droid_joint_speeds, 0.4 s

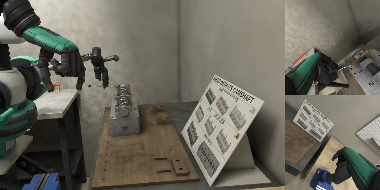R joints 117 88 -52 120 -81 106 -147, 347 -347 1215, 0 0 -100, 100 1 0, 30, tips 15 16 125, 15 78 126, 6 44 74, -10 40 66, -22 39 59. L joints 118 104 -97 118 51 -108 90, 353 567 1008, 0 4 -100, -7 -100 -4, 8, tips 14 -35 124, 24 -58 124, 6 -58 124, -10 -43 56, -22 -42 51. Torso joints 222. Base. Camera 492 -945 1341, 5 97 -26, 100 -6 -5

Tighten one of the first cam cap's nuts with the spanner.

[0.00, 0.00, 0.00, 0.00, 0.00, 0.00, 0.00, 0.68, 0.000, 0.000, 0.000, 0.000, 0.000, 0.000, 0.000, 0.000, 0.000, 0.000, 0.000, 0.000, 0.000, 0.000, 0.000, 0.00, -0.01, 0.00, -0.01, 0.00, 0.01, 0.00, 1.00, 0.000, 0.000, 0.000, 0.000, 0.000, 0.000, 0.000, 0.000, 0.000, 0.000, 0.000, 0.000, 0.000, 0.000, 0.000, 0.000, 0.000, 0.000, 0.000]
